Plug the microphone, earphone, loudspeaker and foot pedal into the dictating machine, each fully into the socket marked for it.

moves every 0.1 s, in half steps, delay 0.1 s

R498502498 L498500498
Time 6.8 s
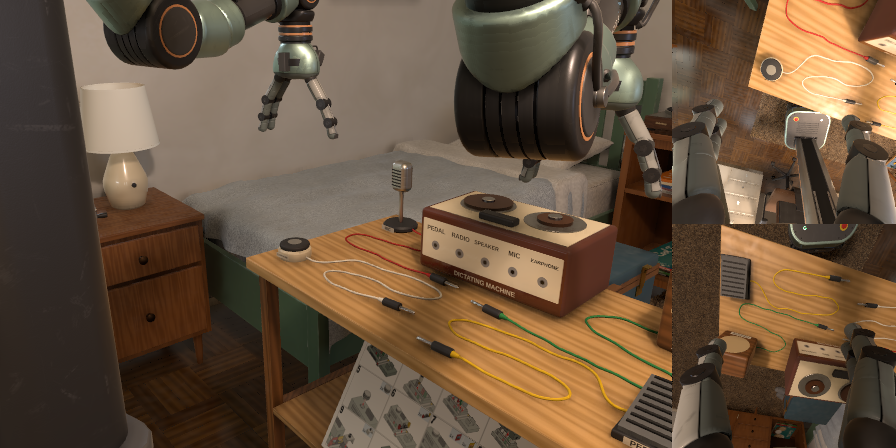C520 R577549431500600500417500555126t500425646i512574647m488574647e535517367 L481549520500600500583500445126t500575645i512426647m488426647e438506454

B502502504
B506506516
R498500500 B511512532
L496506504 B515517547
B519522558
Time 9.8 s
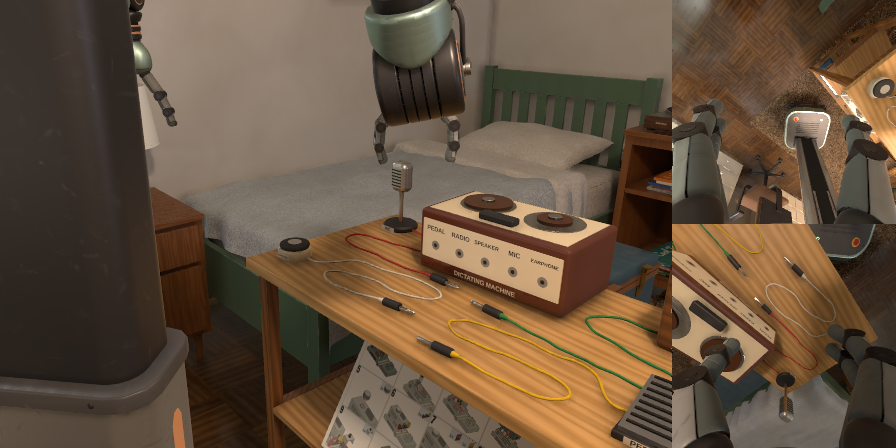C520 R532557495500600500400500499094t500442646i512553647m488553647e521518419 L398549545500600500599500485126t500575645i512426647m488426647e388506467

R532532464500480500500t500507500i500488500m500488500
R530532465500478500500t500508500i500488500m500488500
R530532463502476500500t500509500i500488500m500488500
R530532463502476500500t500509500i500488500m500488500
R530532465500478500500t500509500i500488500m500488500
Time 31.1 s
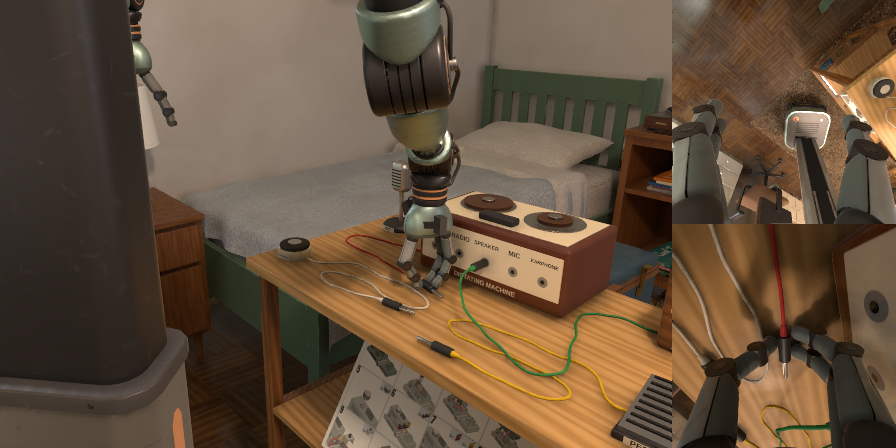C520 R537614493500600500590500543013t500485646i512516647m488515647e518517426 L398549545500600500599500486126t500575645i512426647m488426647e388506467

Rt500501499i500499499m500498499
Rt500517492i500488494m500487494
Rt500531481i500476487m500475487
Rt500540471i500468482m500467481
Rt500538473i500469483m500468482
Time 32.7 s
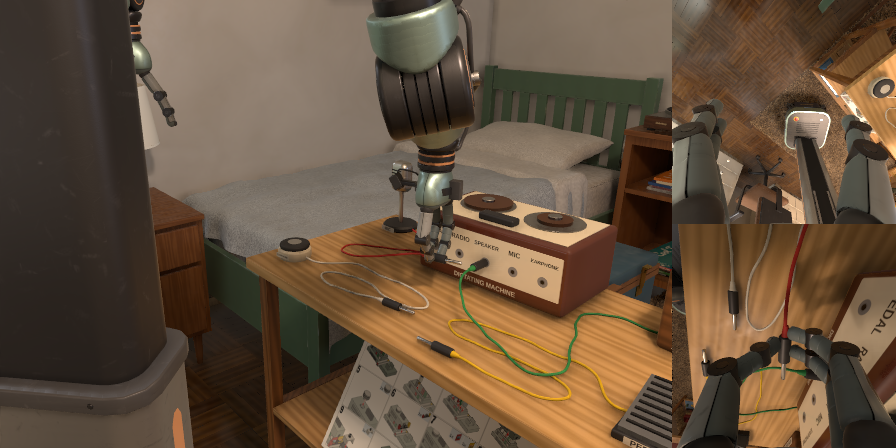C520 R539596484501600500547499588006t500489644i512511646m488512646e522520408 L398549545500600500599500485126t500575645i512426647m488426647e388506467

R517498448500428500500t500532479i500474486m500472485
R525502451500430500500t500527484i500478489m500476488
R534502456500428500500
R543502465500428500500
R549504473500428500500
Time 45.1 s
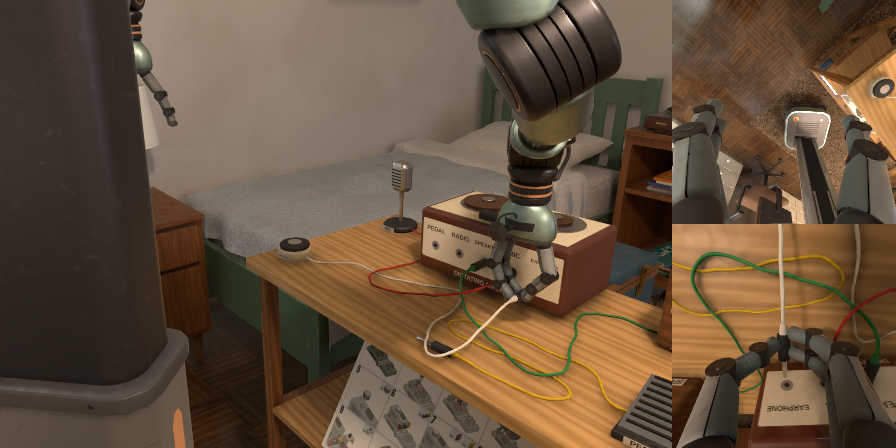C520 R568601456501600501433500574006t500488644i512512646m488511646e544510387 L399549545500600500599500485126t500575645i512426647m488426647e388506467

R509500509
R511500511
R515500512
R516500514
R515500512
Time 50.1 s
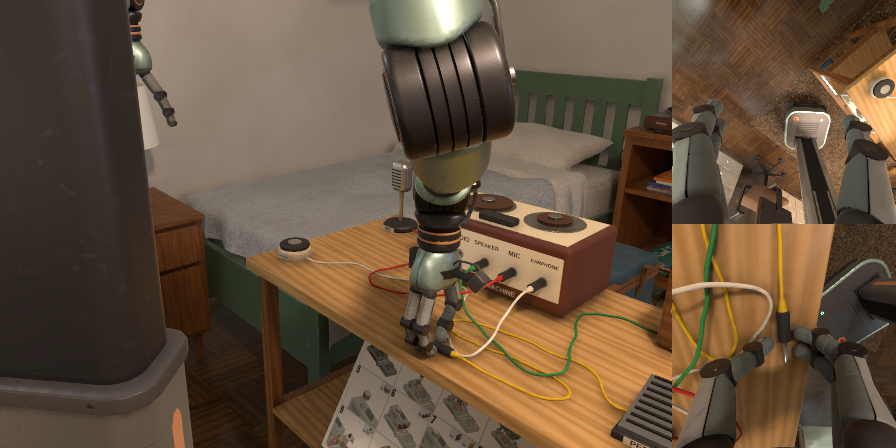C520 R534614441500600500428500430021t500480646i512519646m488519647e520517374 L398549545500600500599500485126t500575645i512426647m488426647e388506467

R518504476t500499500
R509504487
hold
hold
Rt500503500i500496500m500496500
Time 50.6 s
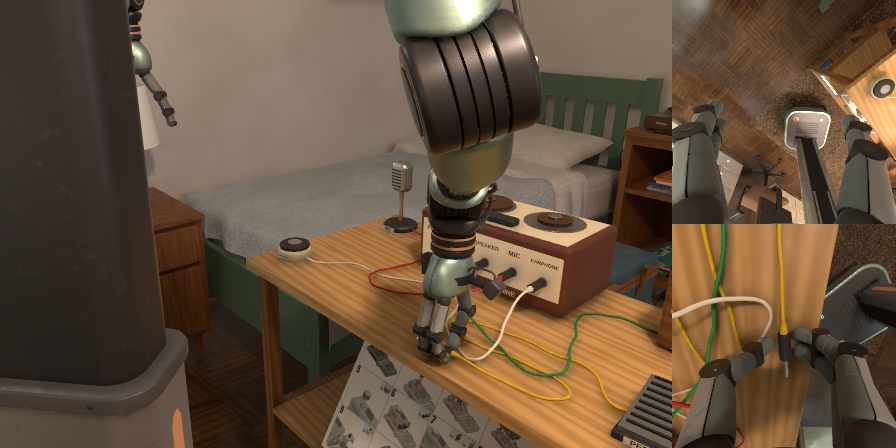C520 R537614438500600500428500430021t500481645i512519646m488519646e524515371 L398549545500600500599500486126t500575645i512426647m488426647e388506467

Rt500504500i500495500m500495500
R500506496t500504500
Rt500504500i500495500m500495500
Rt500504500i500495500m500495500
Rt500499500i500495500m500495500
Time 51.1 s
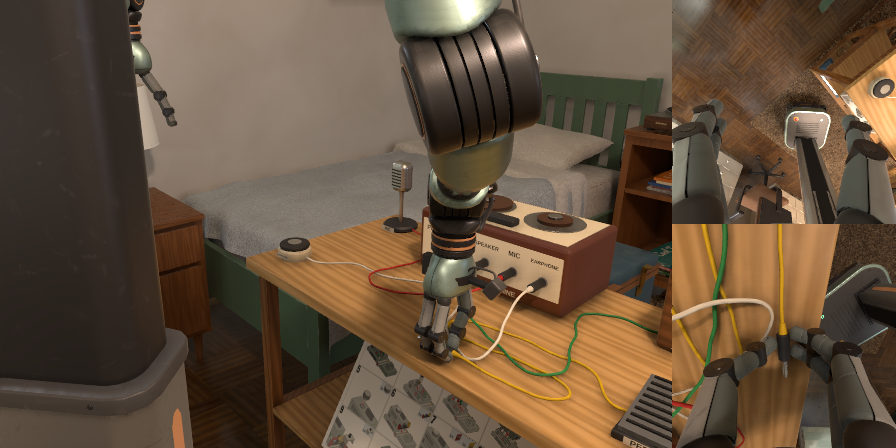C520 R537614438500600500429500430013t500484645i512514647m488514647e524515371 L398549545500600500599500485126t500575645i512426647m488426647e388506467

Rt500508497i500494498m500494498
Rt500525487i500481491m500482491
Rt500538476i500471484m500471484
Rt500540472i500468481m500469481
R500504498
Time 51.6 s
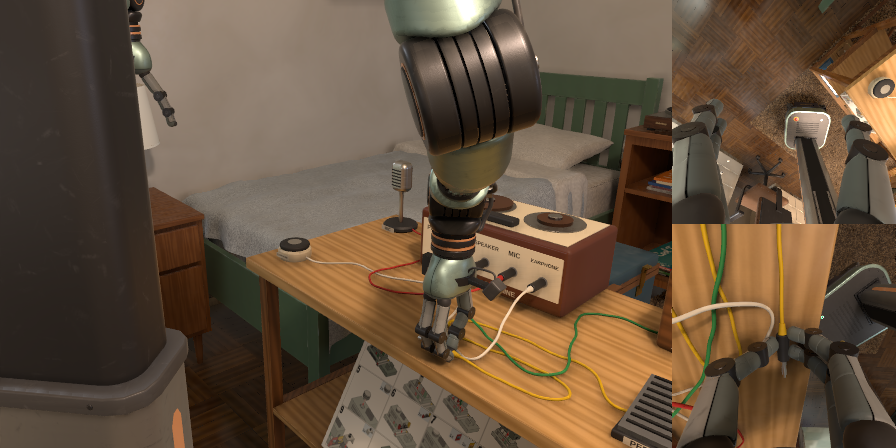C520 R537614438500600500429500430007t500486644i512511646m488511646e524515371 L398549545500600500599500485126t500575645i512426647m488426647e388506467

hold
hold
R498488502500502500500
R497470510500506500500
R498442520500524500500t500536476i500470483m500470483
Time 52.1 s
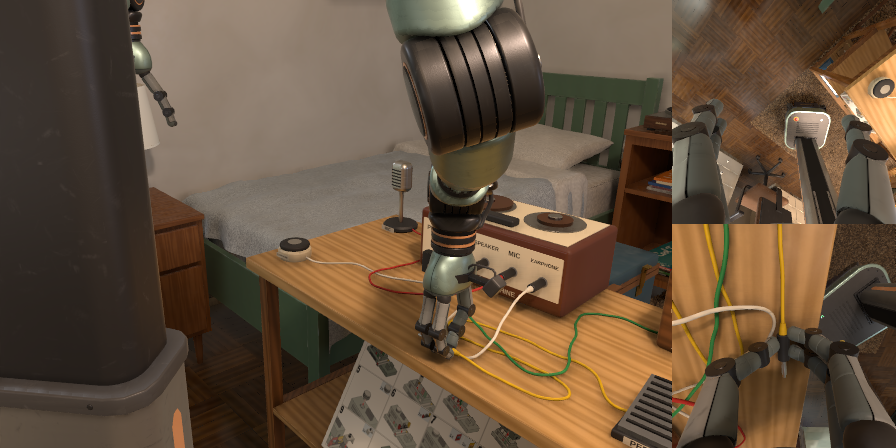C520 R537612438500600500428500431007t500487644i512511646m488511646e524514371 L398549545500600500599500485126t500575645i512426647m488426647e388506467

R497420530500542500500t500531480i500474486m500474486
R495420547500558500500t500528484i500477488m500478489
R493432563500566500500t500532480i500474486m500475486
R492456575500570500500t500535477i500471484m500472484
R491478583500572500500t500538473i500468481m500469481
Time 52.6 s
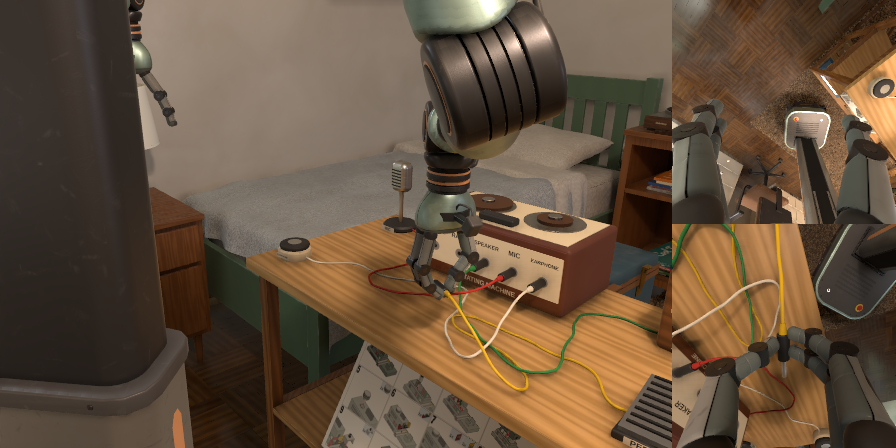C520 R536593451500600500404500471007t500487644i512511646m488511646e529513373 L398549545500600500599500485126t500575645i512426647m488426647e388506467

R489492586500570500500t500536476i500470483m500470483
R489498588500572500500t500532480i500474486m500474486
R491502587500572500500t500528484i500477488m500478489
R492502589502570500500
R490502592502566500500
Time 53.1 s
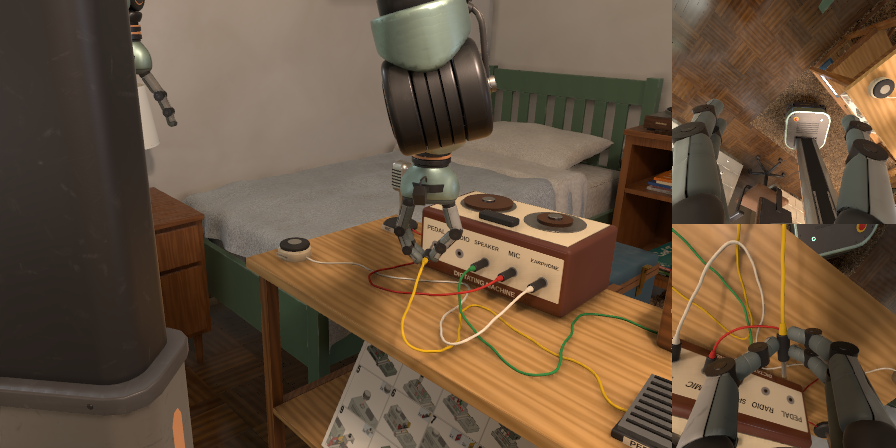C520 R534592475500600500407500537007t500487644i512511646m488511646e522520394 L398549545500600500599500485126t500575645i512426647m488426647e388506467

R490508592500560500500
R489526588500550498500t500530482i500475487m500476487
R492546573500534498500t500533479i500472485m500473485
R494546541502516500500t500536475i500470482m500470483
R498534514t500538473i500468481m500469481
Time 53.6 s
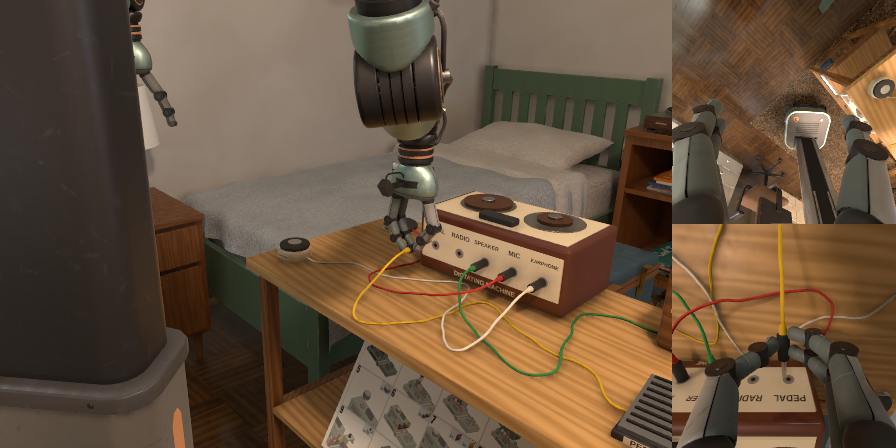C520 R531598497500600500431500573007t500487644i512511646m488511646e515519420 L398549545500600500599500485126t500575645i512426647m488426647e388506467

R500518498
Rt500534478i500472484m500472485
Rt500529483i500476487m500476488
Rt500528484i500477488m500477488
R500502500
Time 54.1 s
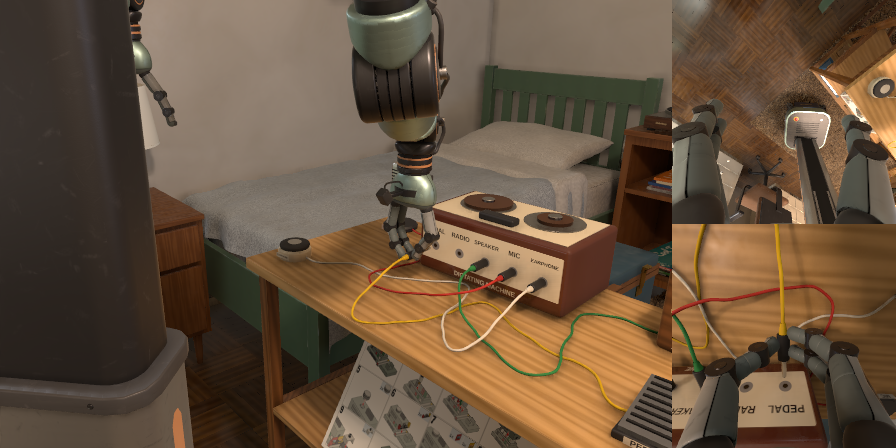C520 R531601498500600501432500573007t500487644i512512646m488511646e515519423 L398549545500600500599500485126t500575645i512426647m488426647e388506467

R504502504500498500500
R509502507
R513500511500498500500
R515500510
R515500512
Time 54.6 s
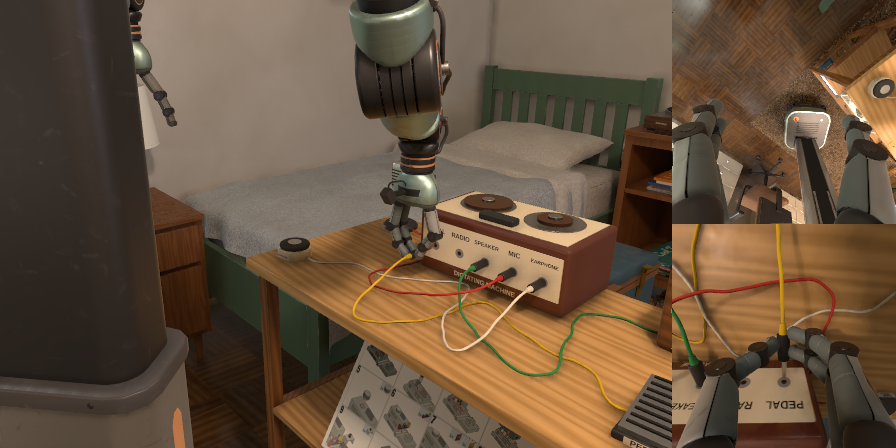C520 R533601500500600500431500572007t500487644i512512646m488511646e516518425 L398549545500600500599500486126t500575645i512426647m488426647e388506467

R515502512
R518500514
R518500514
R520500516
R524500520t500532481i500474486m500474487
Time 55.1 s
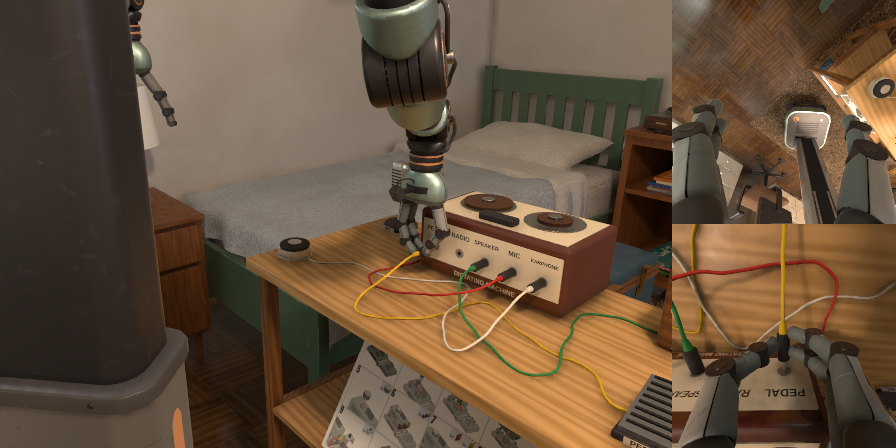C520 R537601503500600500431500572007t500487644i512512646m488511646e518515430 L398549545500600500599500486126t500575645i512426647m488426647e388506467

R524502520t500535477i500471484m500471484
R529500525t500538473i500468481m500469481
R531500527
R533500527
Rm500469482
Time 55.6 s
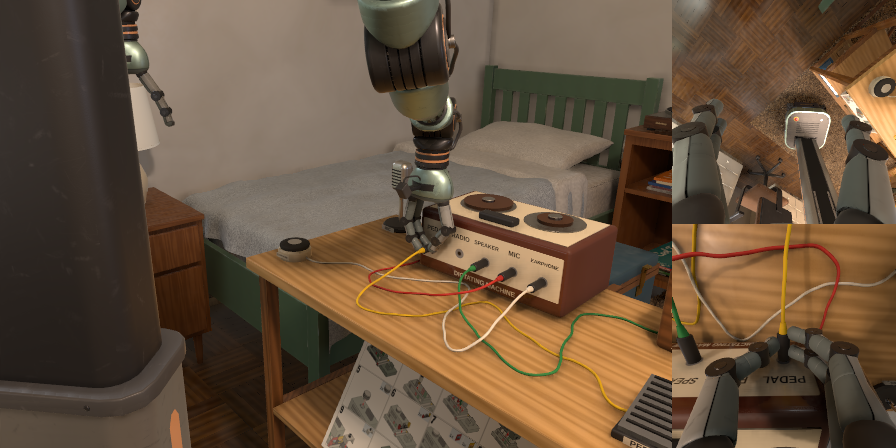C520 R540601506499600499431500572007t500487644i512512646m488511646e520512436 L397549544500600500599500486126t500575645i512426647m488426647e388506467

hold
R511502509
R506502503
R500502498
R495502494
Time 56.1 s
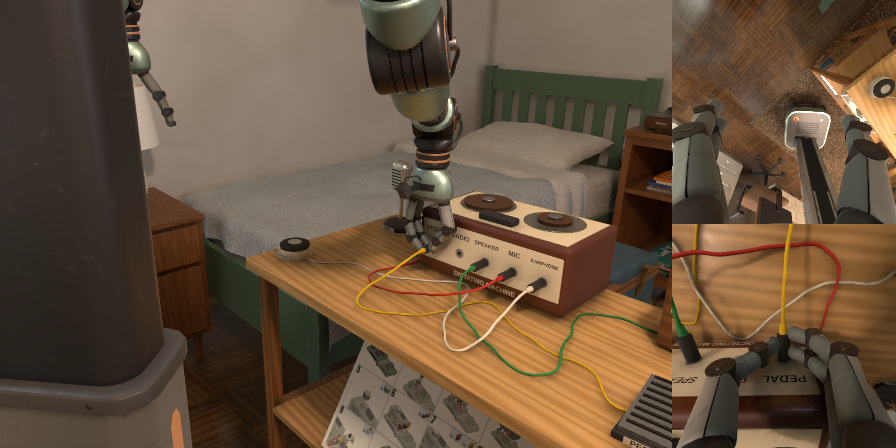C520 R540601505499600500431500572006t500487644i512512646m488511646e520512436 L398549545500600500599500485126t500575645i512426647m488426647e388506467

R495502494
R495502494
hold
Rt500534478i500471484m500471484
Rt500528484i500476488m500477488
Rt500510496i500491497m500492497
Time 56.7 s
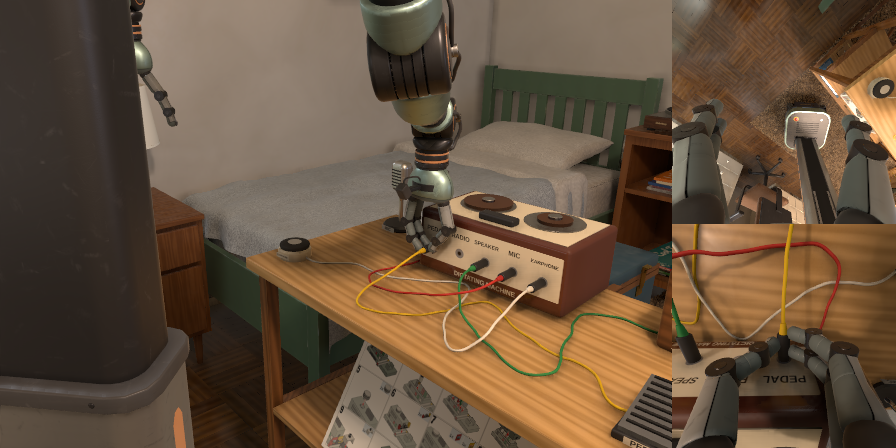C520 R540601505500600501431500572006t500488644i512512646m488511646e520514433 L399549545500600500599500485126t500575645i512426647m488426647e388506467

R498500496t500499500i500501500m500501500
R493484493t500498500i500502500m500502500
R487462487t500497500i500503500m500503500
R478440478i500505500m500505500
R466428467t500496501i500505500m500505500
R453432457t500488501i500512500m500512500
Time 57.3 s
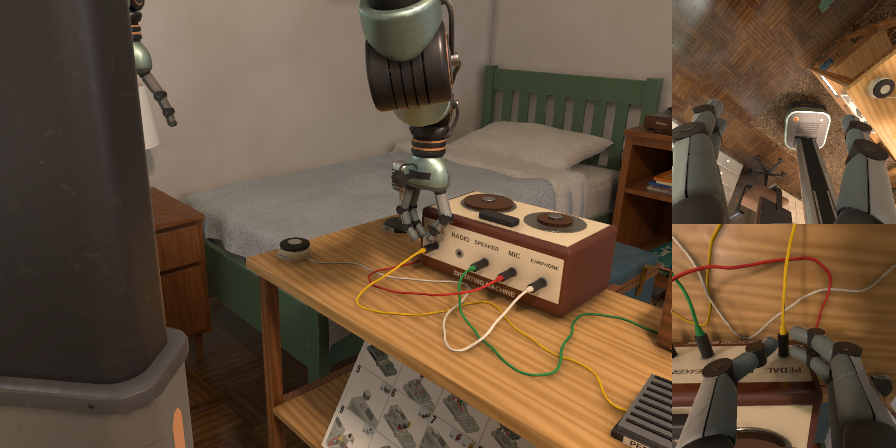C520 R537593503500600501431500572014t500484644i512515647m488515646e519517427 L398549545500600500599500486126t500575645i512426647m488426647e388506467

R445442452t500486501i500514500m500514500
R449460457i500511500
R460474466t500494500
R480488480
hold
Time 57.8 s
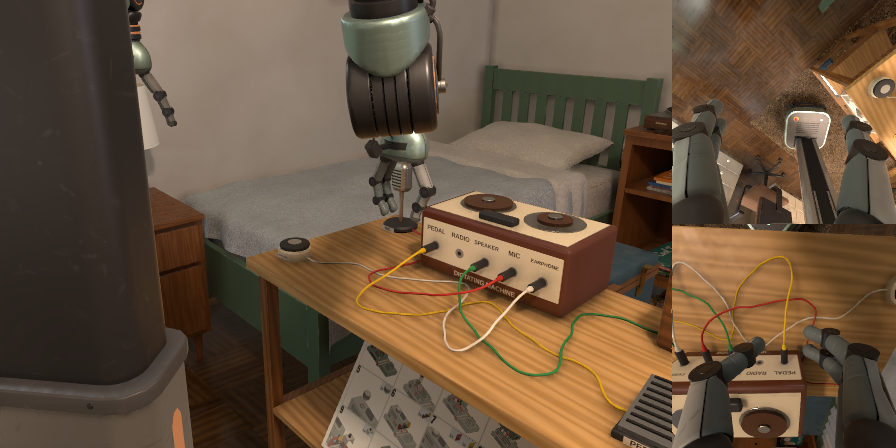C520 R525579492500600501431500572043t500470645i512530647m488530646e513521413 L398549545500600500599500486126t500575645i512426647m488426647e388506467

hold
hold
hold
hold
hold
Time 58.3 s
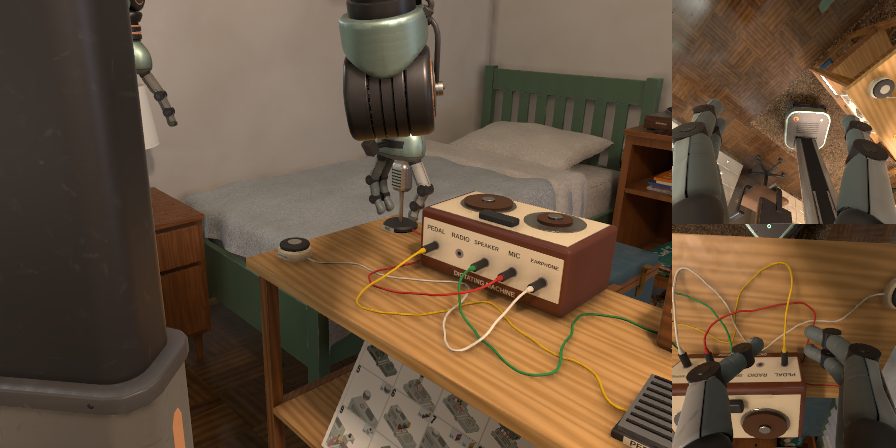C520 R524579491500600500431500572044t500469645i512530647m488530646e512522412 L398549545500600500599500485126t500575645i512426647m488426647e388506467

hold
hold
hold
hold
hold
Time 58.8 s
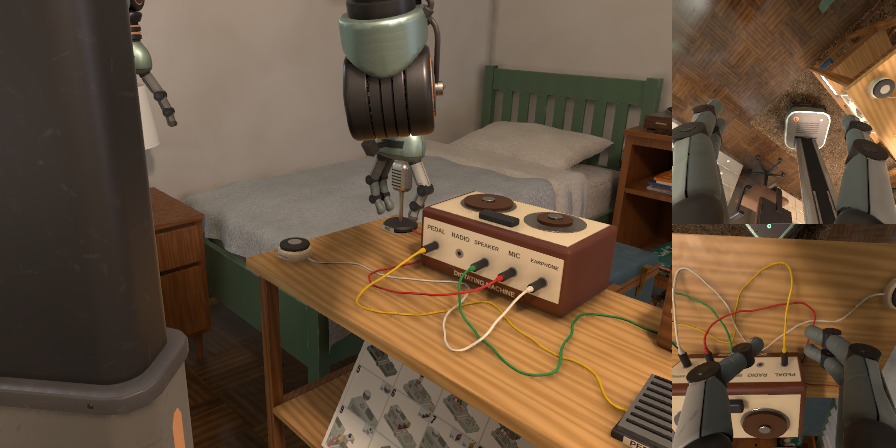C520 R524579492500600500431500572045t500469645i512530647m488530646e512522412 L398549545500600500599500485126t500575645i512426647m488426647e388506467

hold
hold
hold
hold
hold
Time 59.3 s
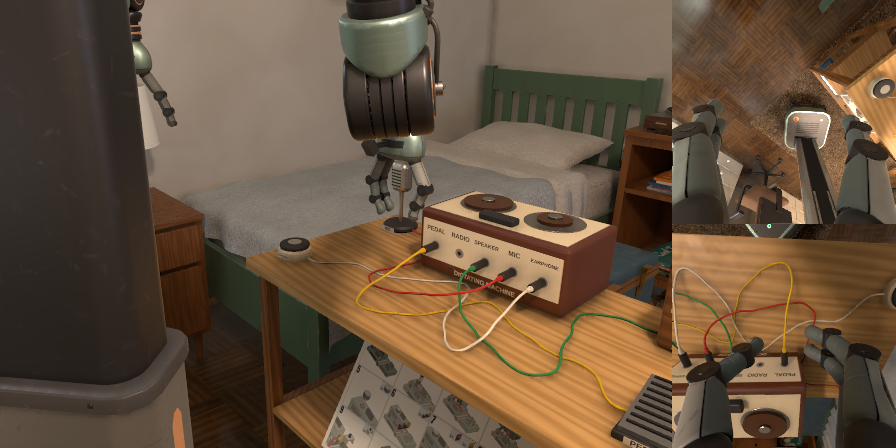C520 R524579492500600500431500572045t500469645i512530647m488530646e512522412 L398549545500600500599500485126t500575645i512426647m488426647e388506467

done
